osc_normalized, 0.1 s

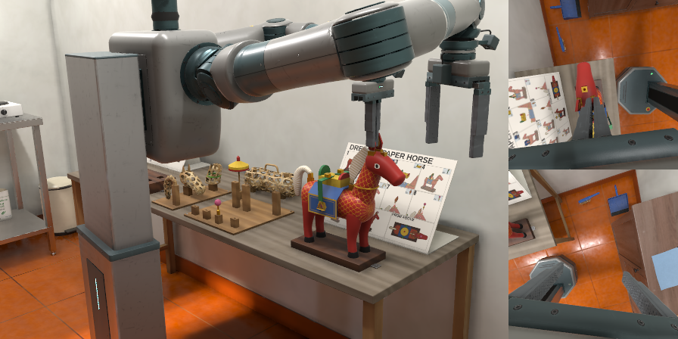R 383 -577 1173, 0 0 -100, -29 -96 0, 128. L 549 -204 1092, -1 -1 -100, -99 -14 1, 4. Base. Camera -555 -1248 1427, 54 80 -26, 82 -57 -4

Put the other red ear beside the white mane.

[0.000, 0.000, 0.000, 0.000, 0.000, 0.000, -1.00, 0.000, 0.000, -0.003, 0.000, 0.000, 0.000, 1.00, 0.000, 0.000, 0.000]
